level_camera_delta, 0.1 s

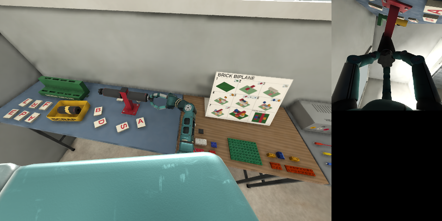R -81 506 490, -98 0 18, -17 -27 -95, 35, tips 0 -27 153, 22 13 153, -22 13 152. Base. Head 86 52. Camera 653, 0 79 62, 100 0 0

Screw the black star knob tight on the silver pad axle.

R500500501443501511484t500512495i488493494m511493495 B500500500 E500500
